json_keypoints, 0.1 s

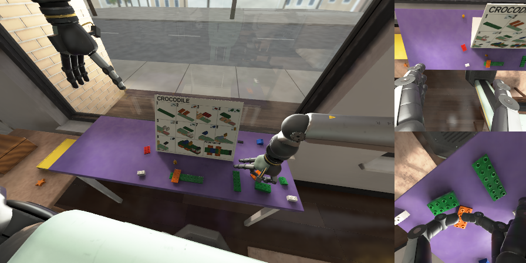R 432 -194 42, -1 0 -100, 44 90 0, 3, tips 0 -11 129, 23 103 129, 0 9 131, -23 99 133. L 453 406 410, 0 0 -100, 0 -100 0, 126, tips 0 76 145, 23 -74 147, 0 -74 147, -23 -74 147. Base. Camera 131 17 610, 66 15 -73, 21 -98 0
{"right": {"points": [433.2, -194.6, 162.5, 426.5, -204.2, 42.5, 436.6, -183.9, 42.5], "thumb": [0.0, -11.1, 128.8], "index": [23.0, 102.9, 128.8], "middle": [0.0, 9.3, 130.6], "ring": [-23.0, 98.5, 132.8]}, "left": {"points": [453.2, 405.8, 529.8, 453.0, 332.6, 409.9, 453.1, 478.7, 409.6], "thumb": [0.0, 75.7, 144.9], "index": [23.0, -74.1, 146.5], "middle": [0.0, -74.1, 146.5], "ring": [-23.0, -74.1, 146.5]}, "base": [0.0, 0.0, 0.000]}

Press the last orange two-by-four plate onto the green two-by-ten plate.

{"right": {"points": [459.6, -203.8, 159.7, 453.2, -213.7, 39.8, 463.3, -193.5, 39.7], "thumb": [0.0, -11.0, 128.9], "index": [23.0, 103.9, 128.6], "middle": [0.0, 9.3, 130.3], "ring": [-23.0, 102.6, 128.8]}, "left": {"points": [453.2, 405.9, 529.7, 452.9, 332.7, 409.8, 453.0, 478.8, 409.6]}, "base": [0.0, -0.2, 0.000]}
